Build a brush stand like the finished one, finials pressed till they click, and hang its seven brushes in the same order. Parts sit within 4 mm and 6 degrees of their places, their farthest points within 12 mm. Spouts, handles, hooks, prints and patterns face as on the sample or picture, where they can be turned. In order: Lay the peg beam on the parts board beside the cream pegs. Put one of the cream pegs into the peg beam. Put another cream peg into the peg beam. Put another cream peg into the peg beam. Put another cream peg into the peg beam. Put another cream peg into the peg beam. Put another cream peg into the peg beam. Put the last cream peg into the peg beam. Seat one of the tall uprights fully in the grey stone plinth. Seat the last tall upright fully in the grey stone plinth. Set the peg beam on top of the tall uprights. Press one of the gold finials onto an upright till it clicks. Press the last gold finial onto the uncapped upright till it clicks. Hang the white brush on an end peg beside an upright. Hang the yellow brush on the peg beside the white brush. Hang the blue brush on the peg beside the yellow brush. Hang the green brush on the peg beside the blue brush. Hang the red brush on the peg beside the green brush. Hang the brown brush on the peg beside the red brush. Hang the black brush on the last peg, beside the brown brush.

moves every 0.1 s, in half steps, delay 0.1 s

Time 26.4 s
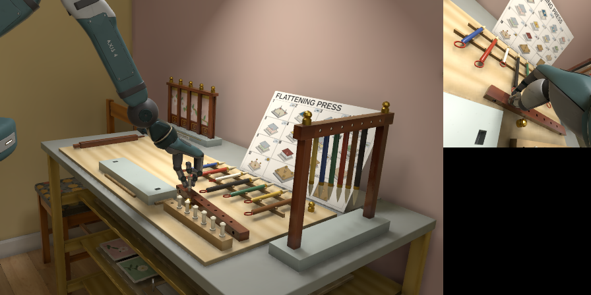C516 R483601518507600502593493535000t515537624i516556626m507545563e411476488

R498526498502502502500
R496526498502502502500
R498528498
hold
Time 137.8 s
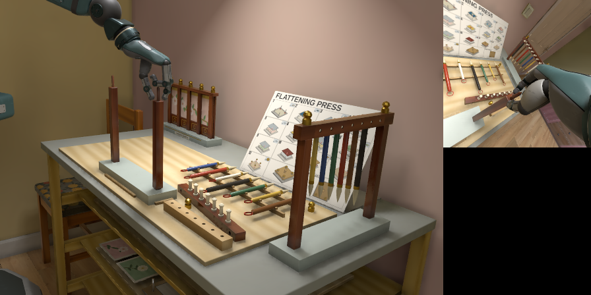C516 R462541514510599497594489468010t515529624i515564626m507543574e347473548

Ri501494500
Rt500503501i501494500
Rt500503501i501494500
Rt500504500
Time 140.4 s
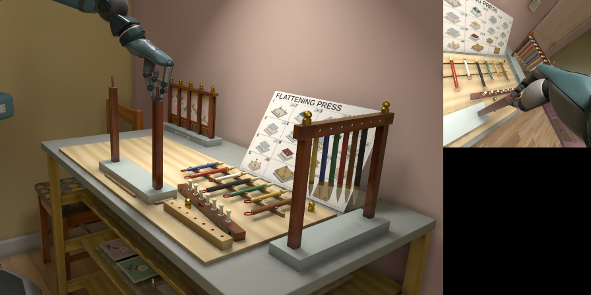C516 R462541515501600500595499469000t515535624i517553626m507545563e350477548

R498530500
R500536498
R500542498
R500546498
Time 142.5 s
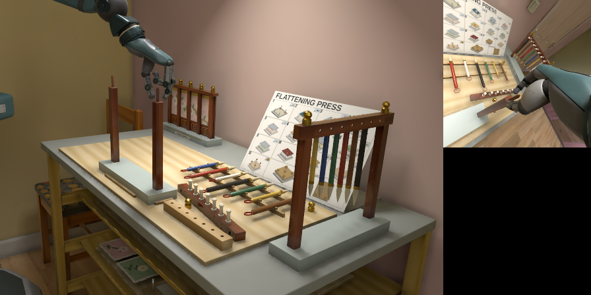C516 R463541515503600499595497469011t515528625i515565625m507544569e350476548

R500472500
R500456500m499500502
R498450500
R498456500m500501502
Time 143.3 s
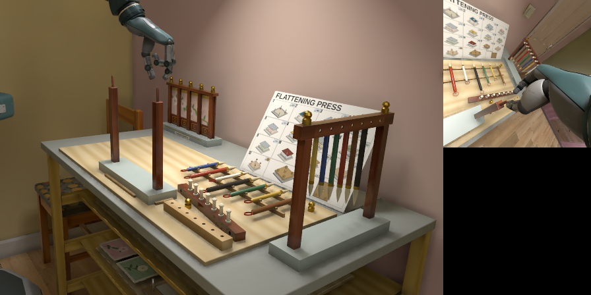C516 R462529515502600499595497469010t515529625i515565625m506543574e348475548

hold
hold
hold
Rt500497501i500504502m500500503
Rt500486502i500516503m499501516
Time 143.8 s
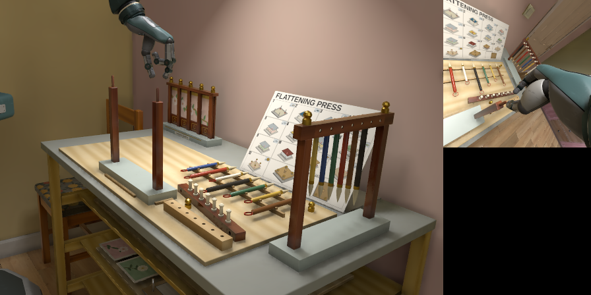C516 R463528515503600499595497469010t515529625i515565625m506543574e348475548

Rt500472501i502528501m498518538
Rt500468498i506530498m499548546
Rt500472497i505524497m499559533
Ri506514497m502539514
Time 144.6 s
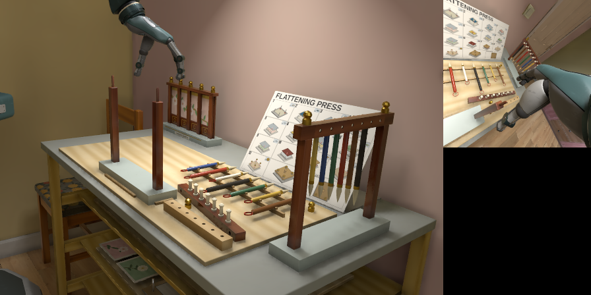C516 R463528515503600499595497469096t515488623i524606624m507605625e348475548

Rm500501500
hold
hold
R493500509500498500500
R482502522498496498500
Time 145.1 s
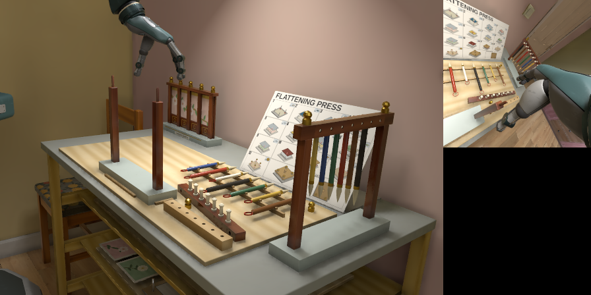C516 R462528515502600499595497469096t515488623i524606624m507606625e348475548

R463504546498492498500
R445508567496490498500t500506501i500497501m500496500
R433512586496486498500t500516501i500488501m500488500
R426514597496482496500t500515501m500488500
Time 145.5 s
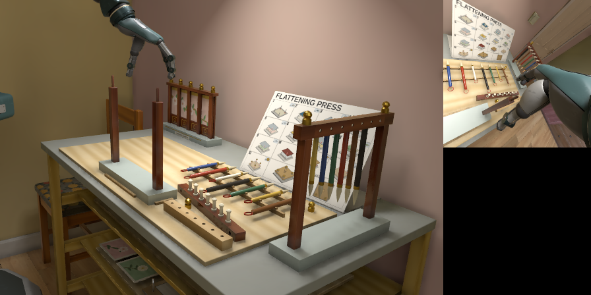C516 R454530526505600498597495475096t515492624i524604625m507604625e340467553

R421514603494480495500t500512500i500489500m500488500
R421514605496480498500t500512500i500490500m500488500
R423516605496480498500t500513500i500489500m500488500
R425516607496478498500t500513500i500489500m500488500
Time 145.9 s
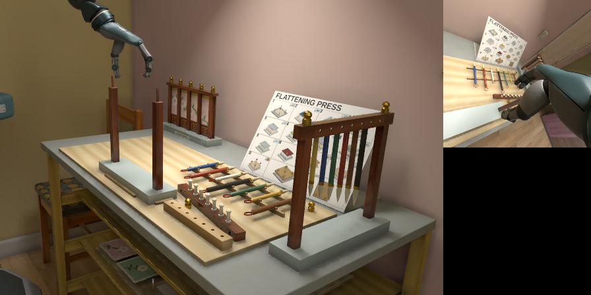C516 R438532546509599495599491489063t515509625i523588626m507588625e324456561

R425516609496476498500t500504500i500489500m500488500
R426516611496474498500t500502500i500496500m500495500
R432520612498474498500t500502500i500495500m500495500
R438520610498474498500
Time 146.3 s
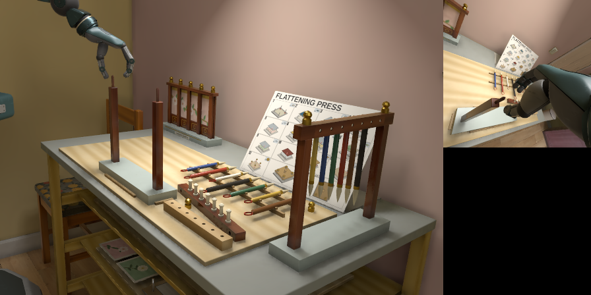C516 R423536567513599493599487506045t515517625i523577626m507576625e309451567

R447520601500476498500t500501500
R456520592500480498500t500501500i500498500
R468518573502484498500t500501500
R478514554502488500500
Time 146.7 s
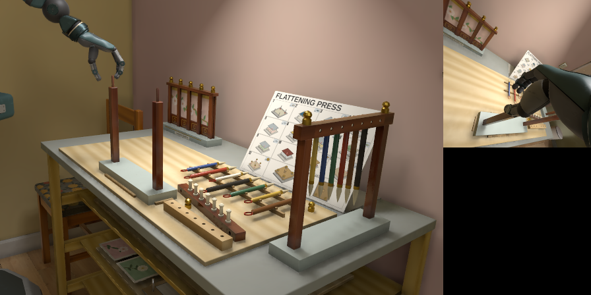C516 R412540586516599495596485522040t515519625i523574626m507574625e300450569

R486510535
R492506523502496500500
R497504514
R499502508500498500500
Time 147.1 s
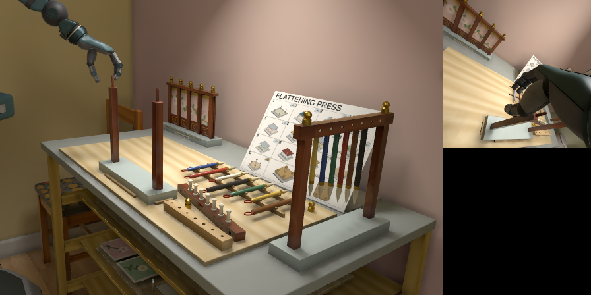C516 R410542593517599497595485526039t515519625i523573626m507573625e300450569

hold
hold
hold
B501500498
B506500490
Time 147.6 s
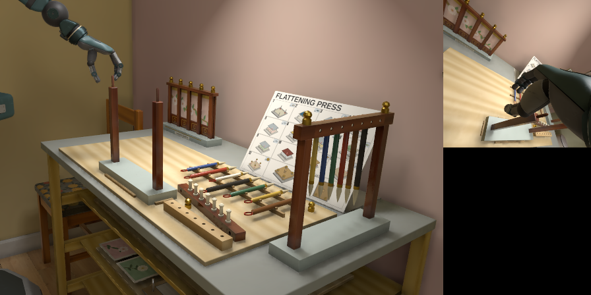C516 R410542593517599497595485527039t515519625i523573626m507573625e300450569

B513500476
R502500496 B521499459
B528498442
B534497431
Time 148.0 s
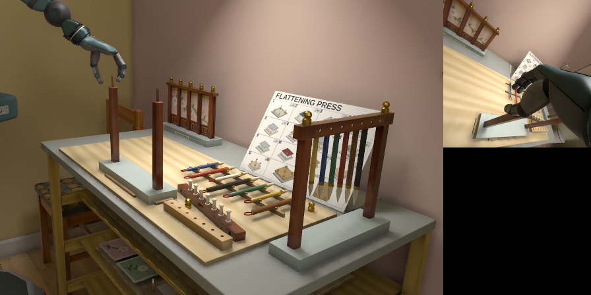C516 R416542582516599495597485521039t515519625i523573626m507573625e304450566

R500500498 B539497421
B542496417
B545495412
R500500496 B545495413
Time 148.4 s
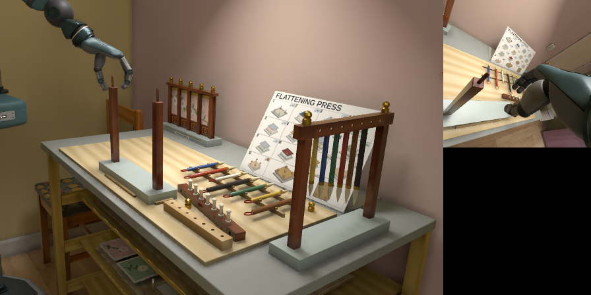C516 R428542544515599492599485501039t515519625i523573626m507573625e314450553

B544495418
R498500500 B541495424
B537496432
B531496444
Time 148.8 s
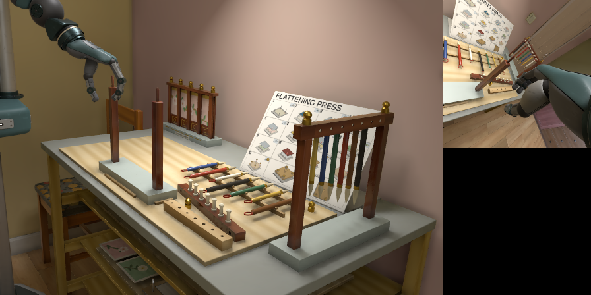C516 R432542501513599489596485478039t515519625i523573626m507573625e323450534

B526497456
R500498502 B518497470
B510498487
R499498506 B505498497
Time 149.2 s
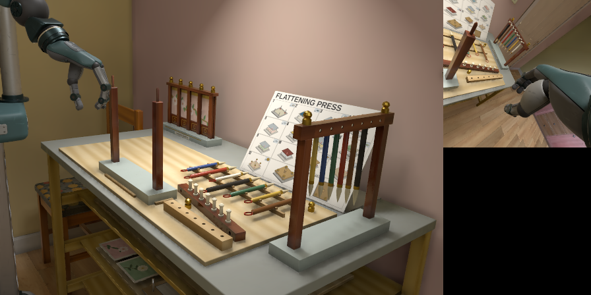C516 R430542478511599488593485467039t515519625i523573626m507573625e326450523

B507498501
B513498501
B522498501
B530498504
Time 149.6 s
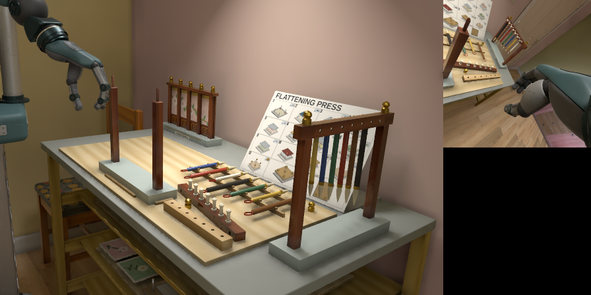C516 R431542474512599487593485467039t515519625i523573626m507573625e328450519

B537498506
B543499508
B550499510
B556500510
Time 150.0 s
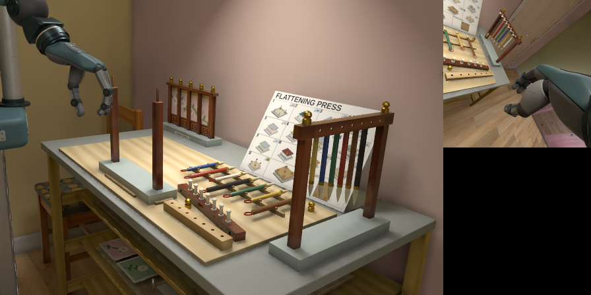C516 R437542459511599487593485466039t515519625i523573626m507573625e334450506

B561500510
B565500509
B569501509
B572501509
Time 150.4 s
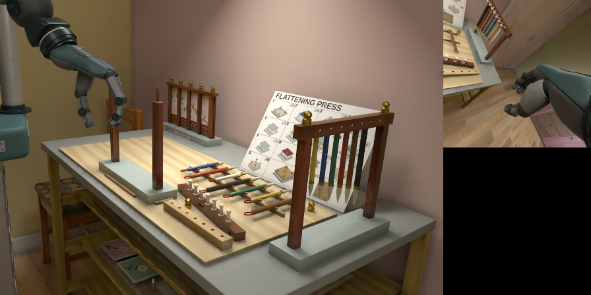C516 R449542436511599487593485466039t515519625i523573626m507573625e344450484

B573502508
B574502506
B576502505
B575502502
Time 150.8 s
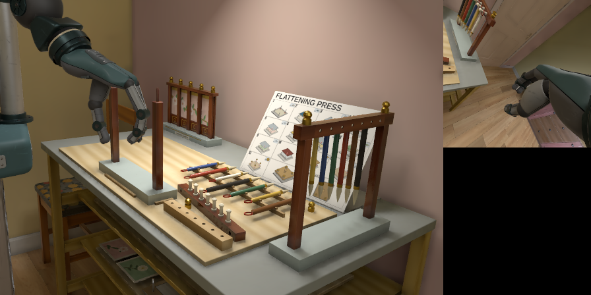C516 R463542410512599488593485468039t515519625i523573626m507573625e357450457

B574502502
B572501501
B569501499
B566501499
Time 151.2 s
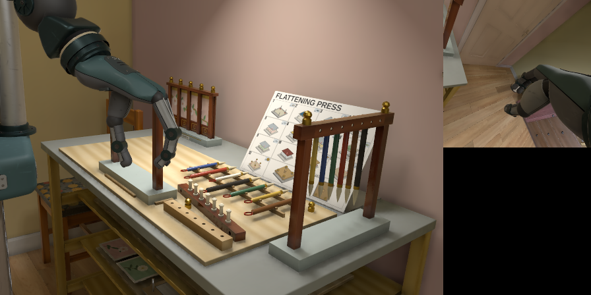C516 R477542383512599488594485468039t515519625i523573626m507573625e371450429

B561501500
B556501499
B550501499
B544501498
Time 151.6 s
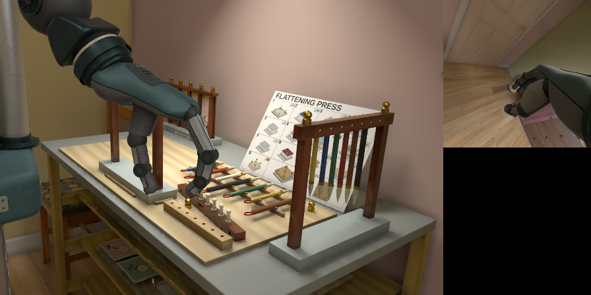C516 R488542361512599488594485469039t515519625i523573626m507573625e383450406

B538501498
B531501498
B523501498
B515501498
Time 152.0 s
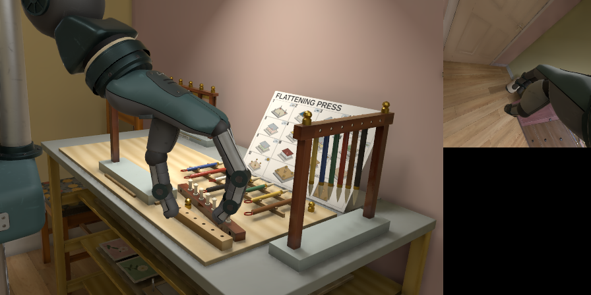C516 R495542348512599488594485469039t515519625i523573626m507573625e390450391

B507501499
B502501504
B500501515
B500501529
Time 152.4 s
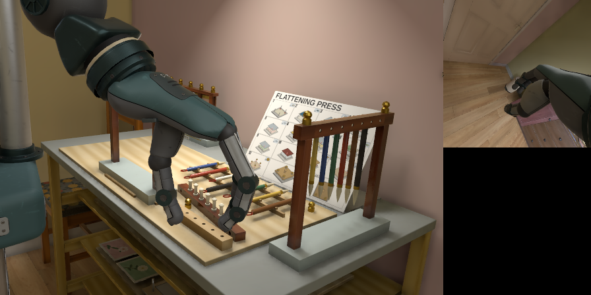C516 R496542346512599488594485469039t515519625i523573626m507573625e392450388

B500501542
R500500502 B500501553
B500501562
B499501570
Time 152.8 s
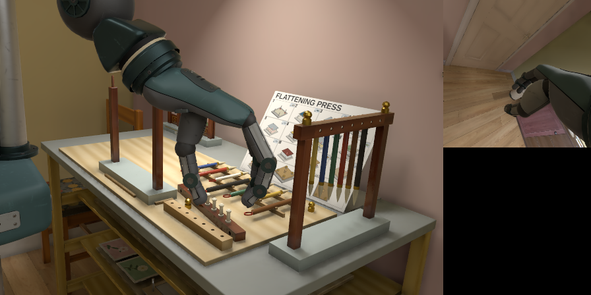C516 R503542361513599490597485481039t515519625i523573626m507573625e394450389

R502500500 B499501576
B500501579
R500500502 B500501581
B500501579
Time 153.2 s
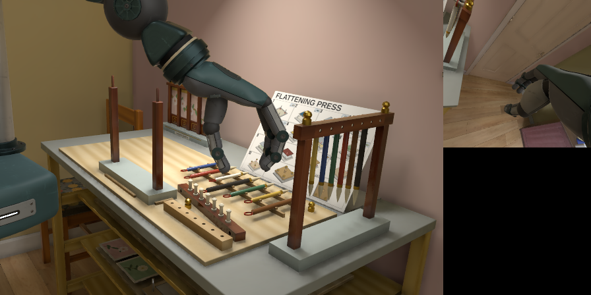C516 R510542390515599493599485502039t515519625i523573626m507573625e397450393

R498500500500500500500 B499501576
B499501572
B499501565
B500501555
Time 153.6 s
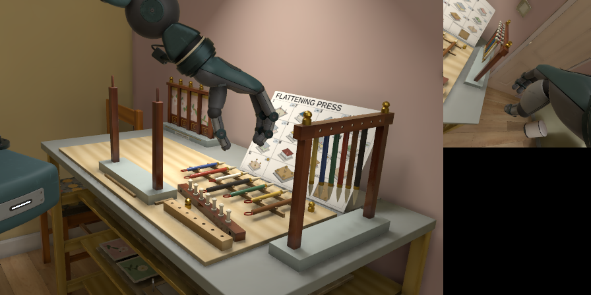C516 R509542419516599496596485524039t515519625i523573626m507573625e399450398

B499501544
B499501532
R500498498 B499501520
hold
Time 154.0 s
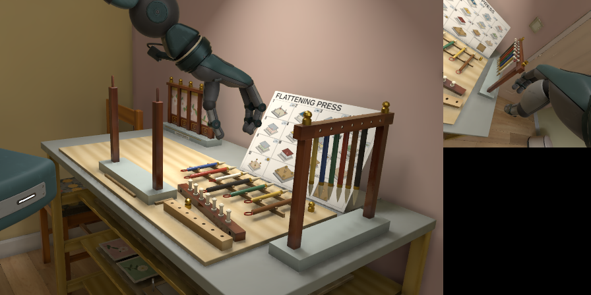C516 R507542434517599498593485535039t515519625i523573626m507573625e400450401

hold
hold
hold
R499510512t500498500i500502500m500502500 B500500500
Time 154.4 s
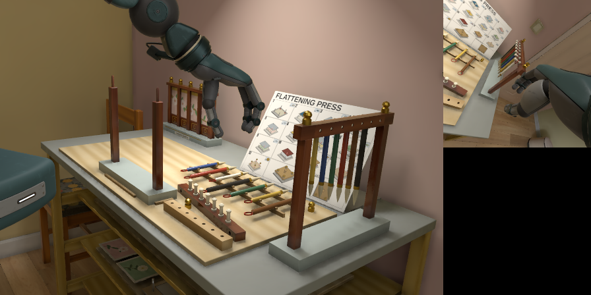C516 R507542435517599498592485535039t515519625i523573626m507573625e399450401

R495522526504498502500t500487500i500514500m500514500
R493540550505494507500t500475500i500526500m500525500
R489554571505492509500t500488501i501507501m500505501
R487568587507492509500t500510499i500494499m500488499
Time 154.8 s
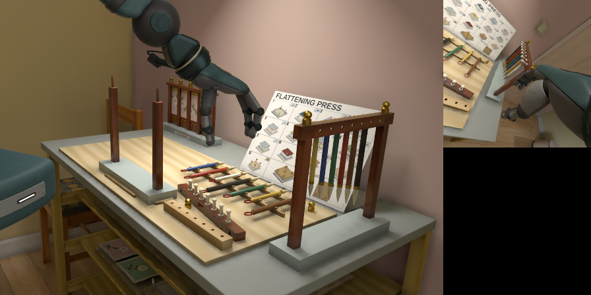C516 R506548442514599501592487537074t515503625i524592627m507591626e403450403

R484576597509492509500t500507499i500493499m500489499
R483578603509492511500t500505499i500495499m500493499
R483576605509492511500t500508500i500490500m500495500
R481578605509492511500t500503500i500499500m500498500
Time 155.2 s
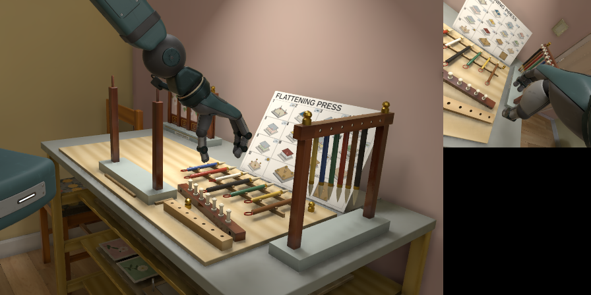C516 R503563462506600507590492542055t515510625i524583626m507578625e415454411

R481578605507492511500t500502500i500497500m500497500
R481578603507494511500t500504500i500496500m500498500
R484578599507496511500
R485572587505496509500
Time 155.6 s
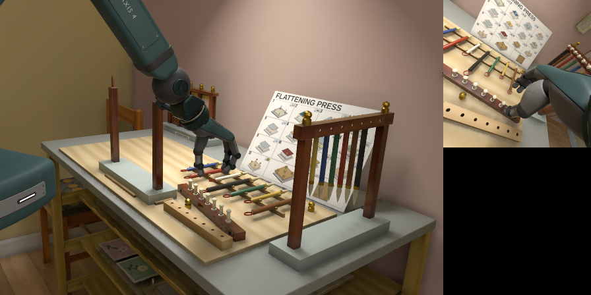C516 R499580482498599511589497546044t515516625i524576626m507574625e427462424

R487564569503496506500t500503499i500497499m500498499
R491554545504498504500i500500499m499500500
R494542523t500501500m500501500
R497528510i500501500
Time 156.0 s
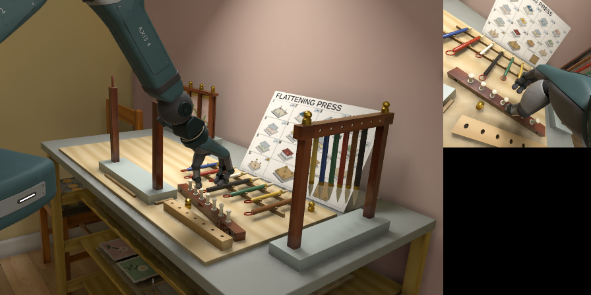C516 R497592495493599513588500548038t515520624i524573625m506573625e434471435

R498516502
R500508500
hold
hold
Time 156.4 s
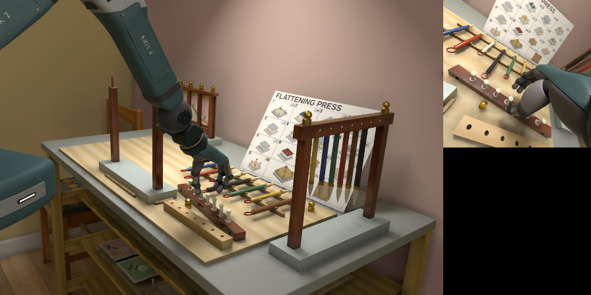C516 R496596495493599514588500548039t515520625i524574625m507574625e436474437

R500500500
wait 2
R500516500
R500532500
R500538502
R500534500
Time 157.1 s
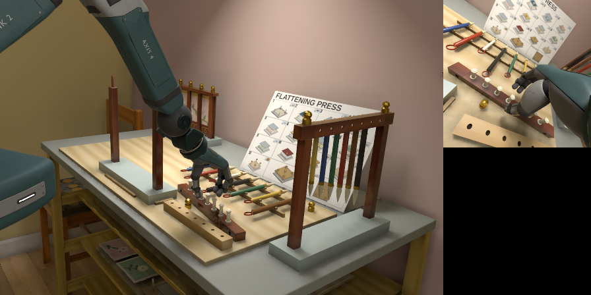C516 R496599496493599513588500548039t515520625i524574625m507574625e438476439

R498534500
R500532498t500506500i500496500m500495500
R500522500
R500512500t500506500i500496500m500495500
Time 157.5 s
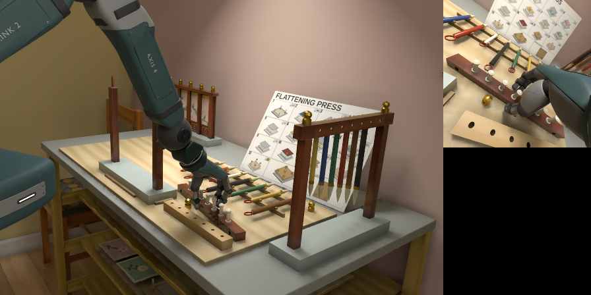C516 R496606496493599513588500548037t515521625i524573625m507573625e441480441

R500504500t500505500i500496500m500495500
Rt500505500i500496500m500495500
Rt500505500i500496500m500495500
Rt500500499i500496500m500501500
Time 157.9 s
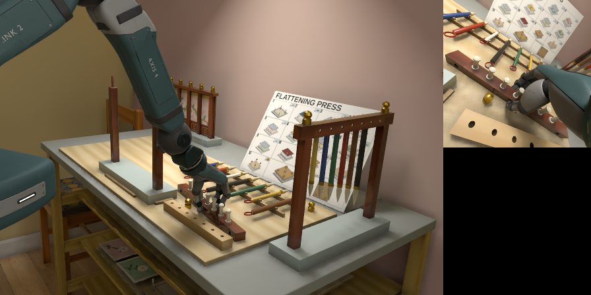C516 R496608496493599514588500548025t515527625i524568625m507567625e441481442

Rt500507498i500498500m500497499
Rt501517495i499494498m499492497
Rt502527491i498489497m499487495
Rt503528490i498488496m499487495
R500496500i498487496m500486494
R500482500
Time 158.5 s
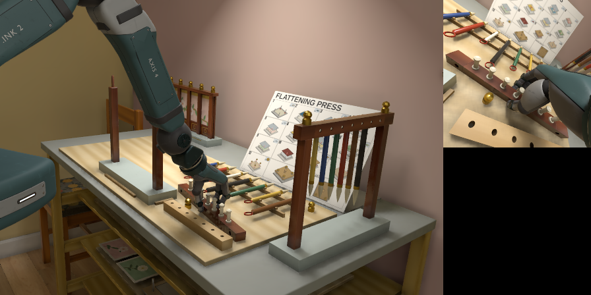C516 R496608496493599514588500548021t515530624i524566625m506566625e441481442

R500464498
R503434488505502494500
R507410473509504489500
R515398453514508479500
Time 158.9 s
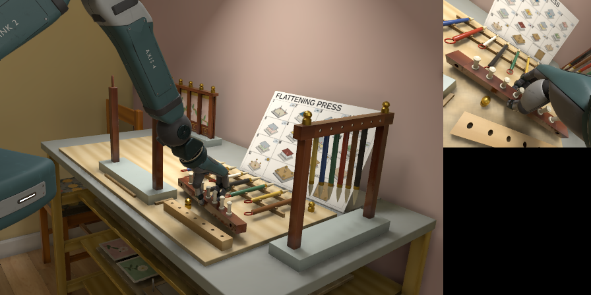C516 R497601495494599515588498547021t515530624i523566625m507566625e438477439

R518398438519510470500
R521402428522512464500
R522406426522512462500
R524410424520514460500
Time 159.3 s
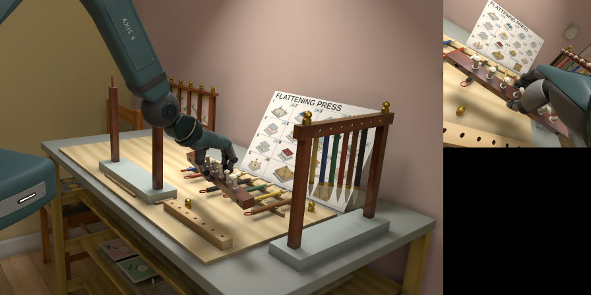C516 R501580484515595527588475540021t516530624i523566625m507566625e430464427

R526414424520514460500
R526416424518514460500
R526416422516516457500
R526416422514516457500
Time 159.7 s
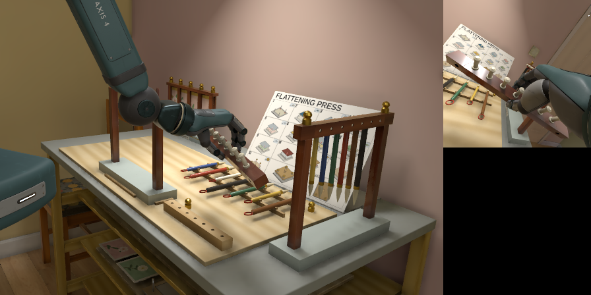C516 R507561469544582537580446526021t516530624i523566625m507566625e424458417

R528418424514516457500
R532420425513518455500
R534422425511518455500
R538426423509518455500
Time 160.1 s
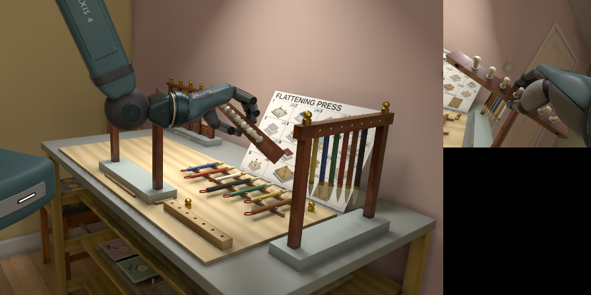C516 R514543454570560538561422510021t516530624i523566625m507566625e422456412

R542428422509520455500
R554438423505520454500
R562448426500522456500
R565462430500520462500
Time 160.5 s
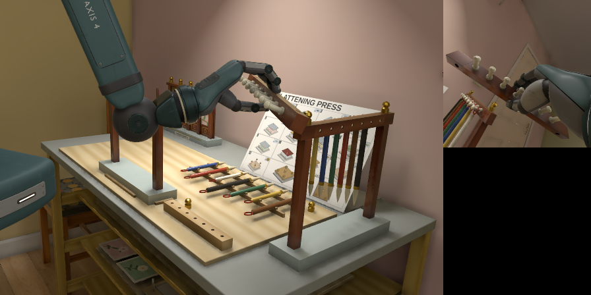C516 R523527438590532530534406499021t516530624i523566625m507566625e428459409

R559472438499518470500
R547482453498514478500
R536488465497510486500
R522494478499506492500
